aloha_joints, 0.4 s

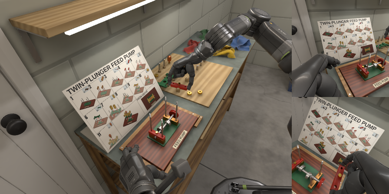R joints 126 62 -100 125 76 -71 84, 480 -197 187, 6 29 -95, 98 -20 0, 43, tips 15 8 125, 15 88 126, 7 45 63, -10 42 56, -22 42 51. L joints 82 60 -65 106 104 -46 21, 519 138 152, -13 -60 -79, -89 43 -18, 96, tips 15 12 123, 21 -106 124, 4 -106 125, -13 -107 122, -28 -104 102. Torso joints 190. Base. Camera 426 362 610, 26 -71 -65, -96 -28 -8
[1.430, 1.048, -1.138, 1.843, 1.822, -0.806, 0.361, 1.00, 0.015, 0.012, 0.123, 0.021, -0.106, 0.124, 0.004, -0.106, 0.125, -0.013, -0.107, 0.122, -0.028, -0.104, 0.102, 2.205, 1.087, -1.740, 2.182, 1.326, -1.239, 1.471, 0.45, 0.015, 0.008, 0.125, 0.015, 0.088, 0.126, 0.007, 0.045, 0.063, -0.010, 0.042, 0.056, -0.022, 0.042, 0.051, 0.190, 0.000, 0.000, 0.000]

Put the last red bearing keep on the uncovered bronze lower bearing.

[1.429, 1.049, -1.139, 1.845, 1.821, -0.803, 0.362, 1.00, 0.015, 0.012, 0.123, 0.021, -0.106, 0.124, 0.004, -0.106, 0.125, -0.013, -0.107, 0.122, -0.028, -0.104, 0.102, 2.193, 0.823, -1.752, 2.117, 1.251, -1.327, 1.795, 0.29, 0.016, 0.025, 0.123, 0.016, 0.071, 0.125, 0.007, 0.045, 0.063, -0.010, 0.042, 0.056, -0.021, 0.041, 0.052, 0.191, 0.000, 0.000, 0.000]
